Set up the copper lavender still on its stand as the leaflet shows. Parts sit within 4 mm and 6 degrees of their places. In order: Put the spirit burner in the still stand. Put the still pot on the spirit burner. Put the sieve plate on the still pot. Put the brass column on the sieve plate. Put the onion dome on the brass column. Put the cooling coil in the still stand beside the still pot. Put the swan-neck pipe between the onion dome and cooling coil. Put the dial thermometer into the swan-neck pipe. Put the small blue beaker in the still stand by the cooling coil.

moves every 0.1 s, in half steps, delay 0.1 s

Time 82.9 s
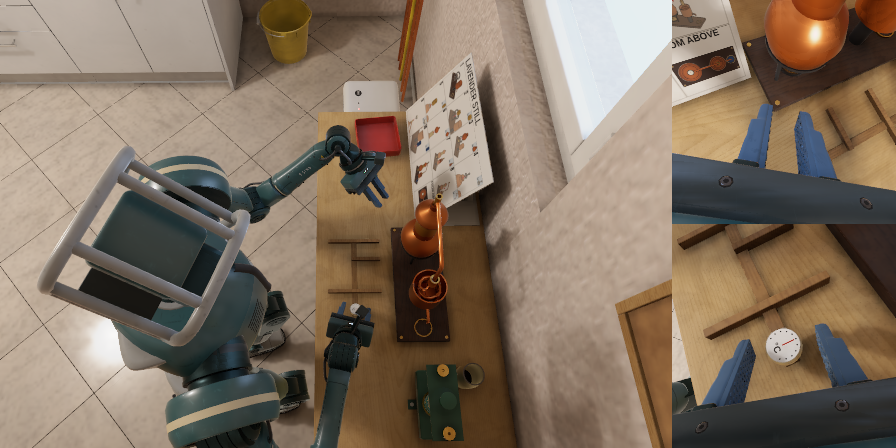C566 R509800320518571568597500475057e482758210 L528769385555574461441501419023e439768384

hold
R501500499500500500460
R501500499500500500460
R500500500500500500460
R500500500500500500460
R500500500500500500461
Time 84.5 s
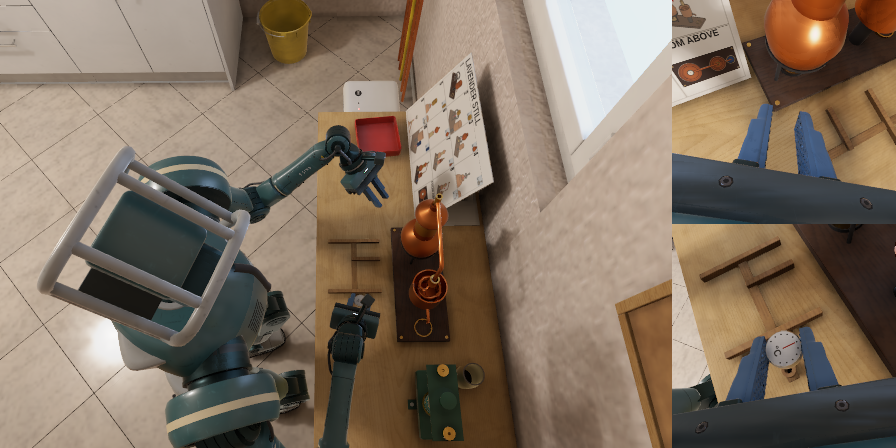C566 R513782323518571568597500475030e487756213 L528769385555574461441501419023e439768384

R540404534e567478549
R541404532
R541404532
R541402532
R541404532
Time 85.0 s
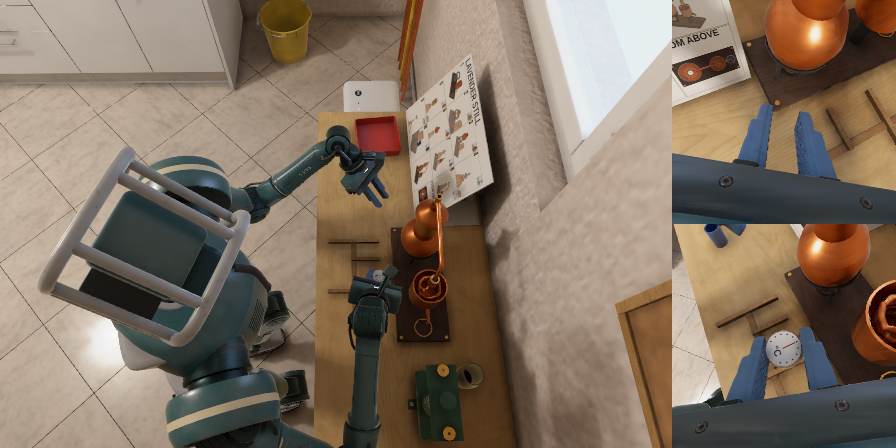C566 R524757332518571568597500475030e503750226 L528769385555574461441501419023e440769384

R541406532
R540406534
R542406534
R544406535
R550410538
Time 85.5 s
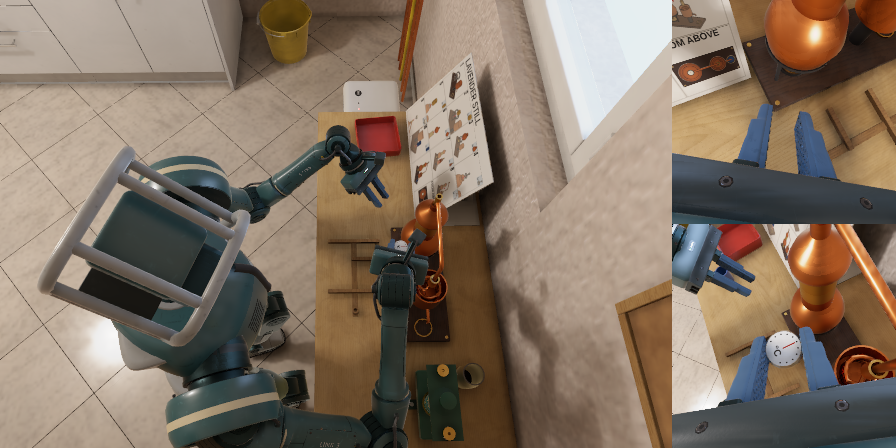C566 R535732341518571568597500475030e517738241 L528769385555574461441501419023e440769384

R552416541
R554424542
R552434544501502499500
R544454535
R533472524
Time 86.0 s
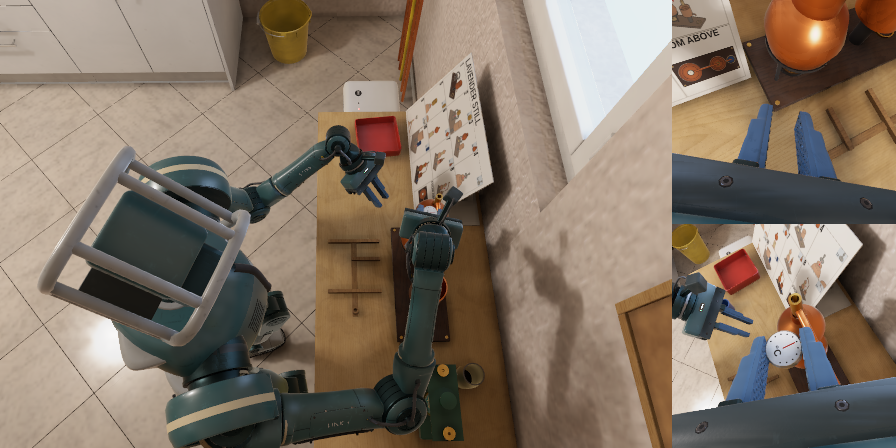C566 R548712352518571568597500474030e525721256 L528769385555574461441501419023e440769384

R517488511
R504496504
hold
hold
R507502513
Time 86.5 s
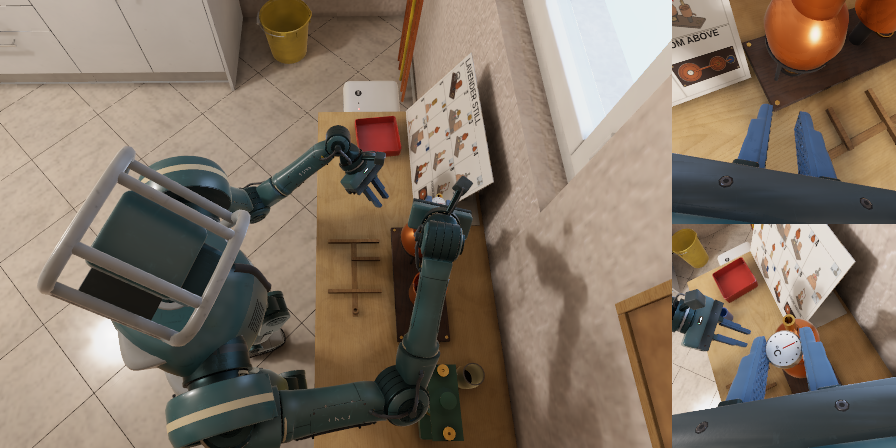C566 R551710354519571568597499474030e526717260 L528769385555574461441501419023e440769384

R511506528
R516508541
R516510547
R514514537500502500500
R510518524
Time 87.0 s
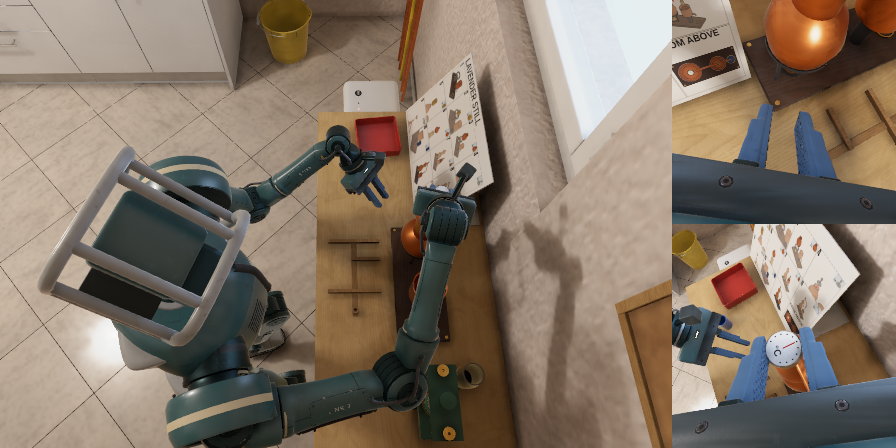C566 R555712363519571568597499474030e525715266 L528769385555574461441501419023e440769384

R506518511
R501522504
R500522500e494520500
R500522500
R500518500
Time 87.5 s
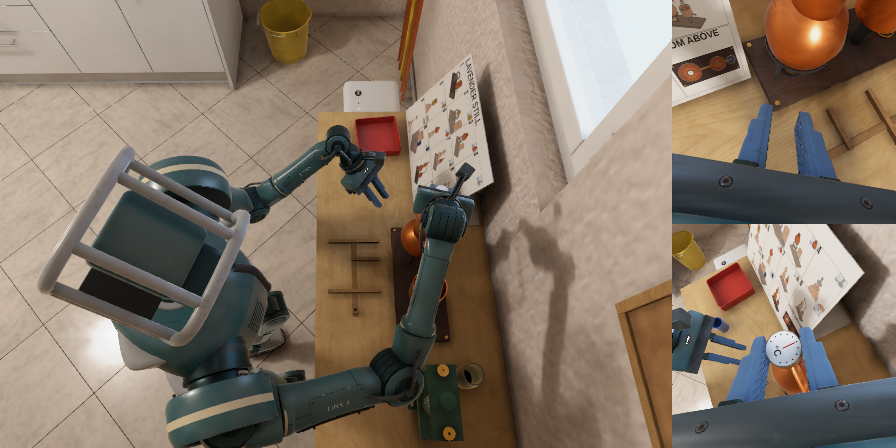C566 R556717365519571568596500473030e524717268 L528769385555574461441501419023e440768384

R500518500
R500512500
hold
hold
R500502500499500501515
hold
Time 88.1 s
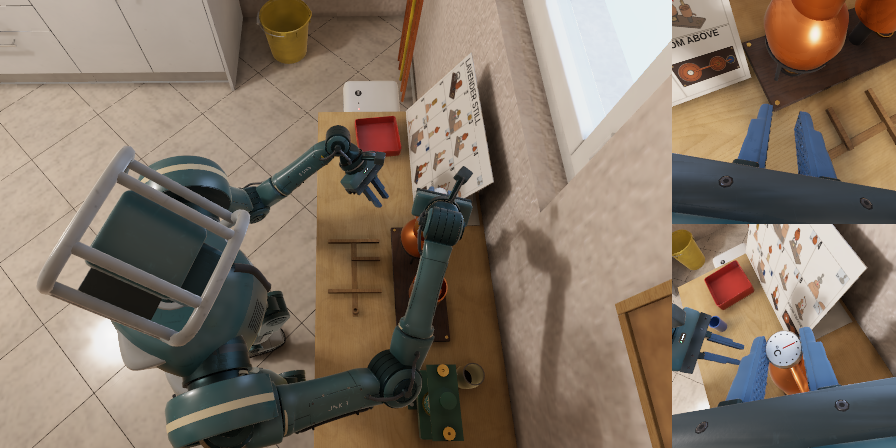C566 R555720365519571568596499473030e523720268 L528769385555574461441501419023e439768384

hold
hold
R497494494
R497484486
R493472470501500499515
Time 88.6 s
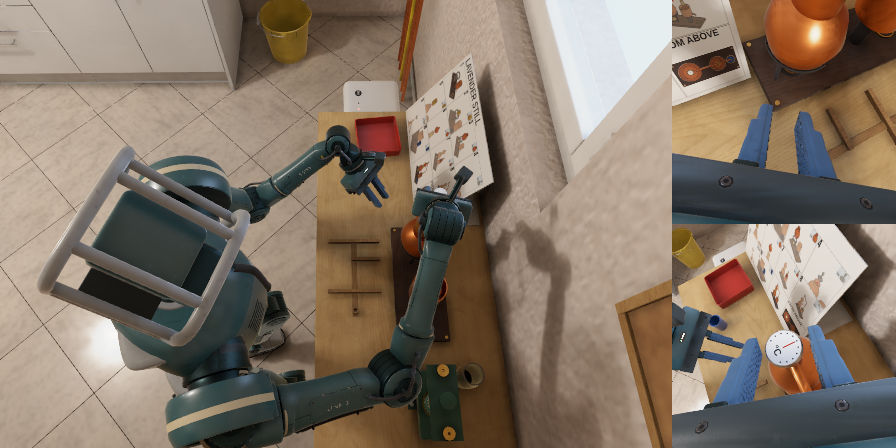C566 R555720365519571567596500473045e524720268 L528769385555574461441501419023e439768384

R489460455
R484460436499502501500 L497500506500496500540
R482468422496506501500 L490500518500492500540
R479478411496510501500 L479500538499484499538
R479482405496510501500 L468500561500476497500e465508501
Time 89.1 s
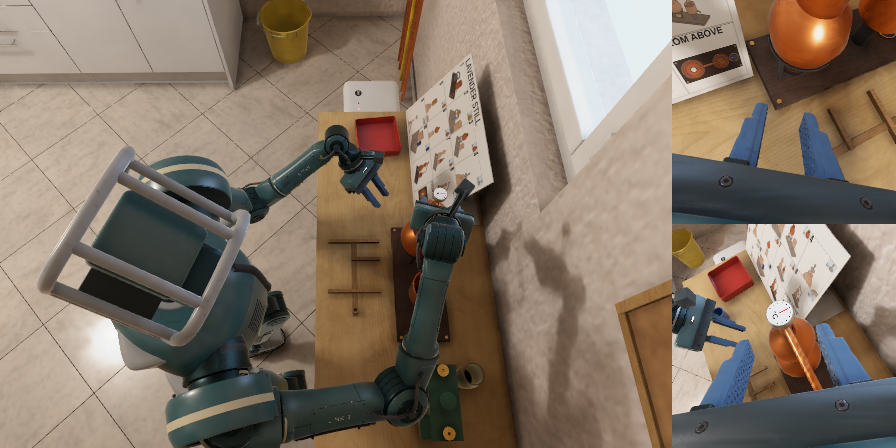C566 R552711351521572567596499471060e526718258 L527769387556574462444501417036e438769384

R479484405494510503500 L458500576500468497500e459508499
R479488414494510503500 L455500582499464499500e459508499
R482490428497508503500 L455506582499462499500e459508496
R487494448497504503500 L459514578499462499500e462508487
R496496470 L465522567500462497500e466510477
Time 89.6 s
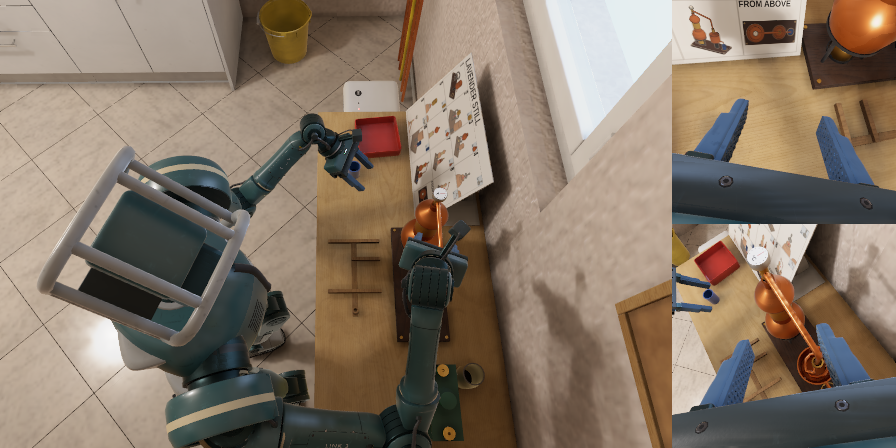C566 R547707329525574562593499463060e526719242 L517770406566572479469501405065e428771384

R499500487499502501500 L469534559499462499500
L475542551499462499500
L479548544499462499500
L483552537500462497500
L483554531499464499500e490510448
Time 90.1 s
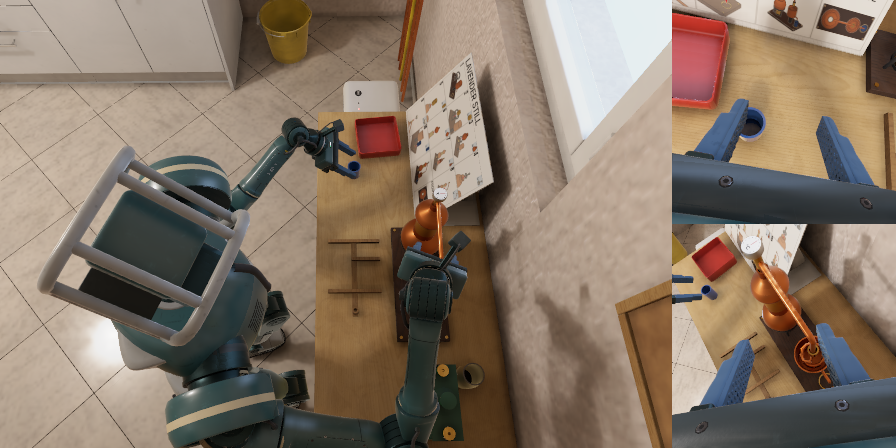C566 R546707325526575561592500461060e525719239 L509778421571571501502500400065e420773376

L486544525500470500500e497506455
L490532518500478500500e499504467
L494520511500488500500
hold
L499502501500498500500
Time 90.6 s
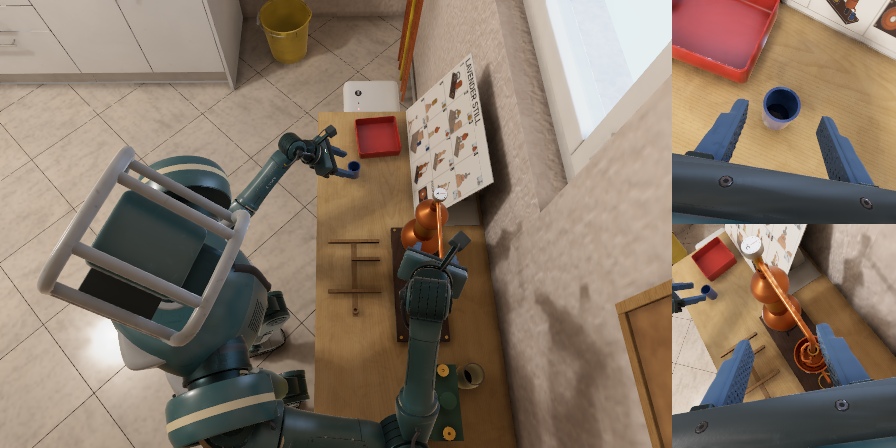C566 R546707325526575561592500462060e525719239 L505788427569570517525499403065e419775367

hold
hold
L507510501
L517524503
L525534506503500500500
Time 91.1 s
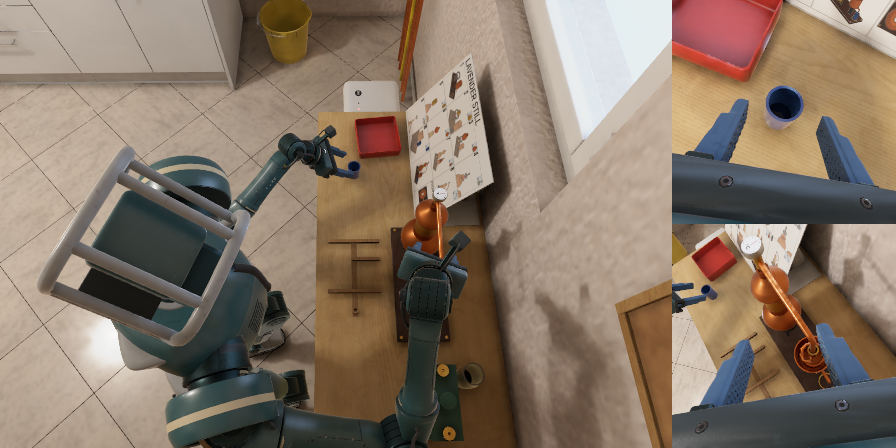C566 R546707325526575561592500462060e525719239 L506789427569570518526499404065e419775366

L527536507
L524530507
L520522506
L511512503
L504506501
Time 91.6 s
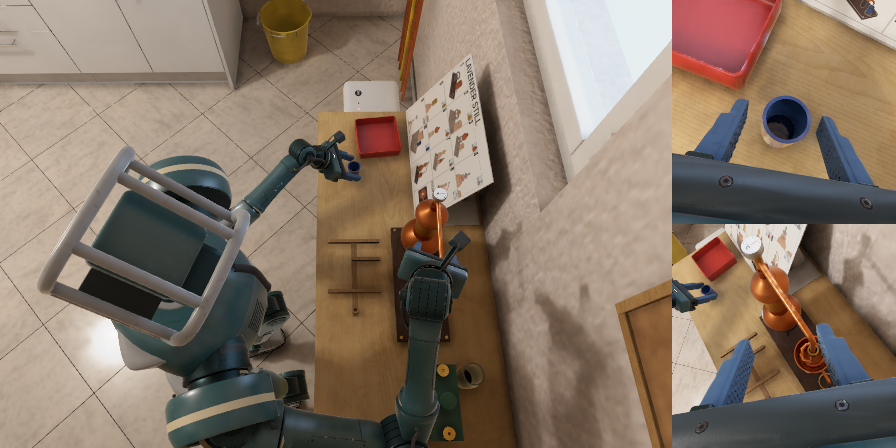C566 R546707325526575561592500462060e525719239 L512797429569570519526500404065e422775367

hold
L500500500500500500460
L500500500500500500460
L500500500500500500460
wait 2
L500500500500500500460
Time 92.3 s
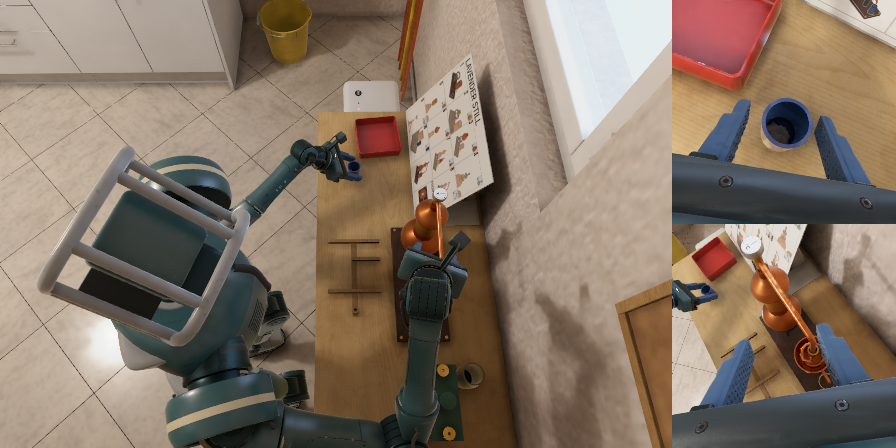C566 R546707325526575561592500462060e525719239 L512798429569570519526500403057e423775367

L500500500500500500460
L500500500500500500460
hold
hold
L500482500
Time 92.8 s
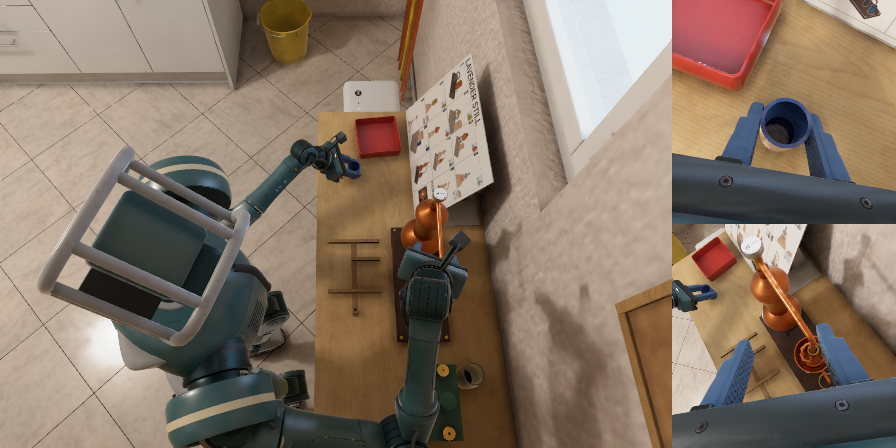C566 R546707325526575561592500462060e525719239 L512798429569570519526500403039e423775367

L500464497e508500500
L503446483e511500494
L504440465e511500486
L507444436e506502466
L508454415e496502459
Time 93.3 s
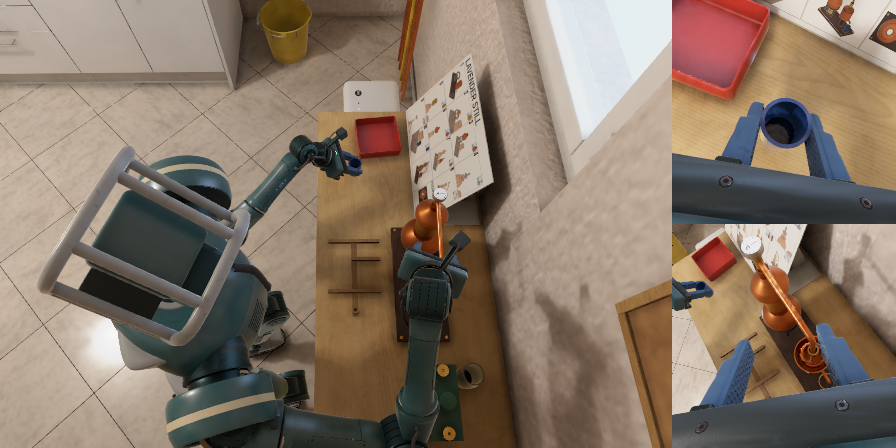C566 R546707325526575561592500462060e525719239 L513787424569570519526500404039e425775366

L507468419e463502500
L506476438e434496567
L504480448500500500500e421480625
L503482449e431458657
L501486459e455446647
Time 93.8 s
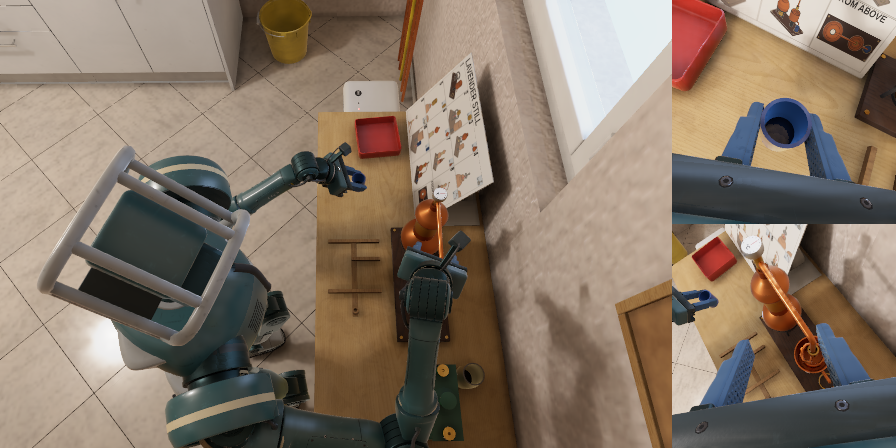C566 R546707325526575561592500462060e525719239 L515778406569569520527501404039e414773374

L500492472e479440623
L506490477500502500500e497430619
L504490479e510414623
R500500500 L507488473e530396623
L507488470500502500500e548380616
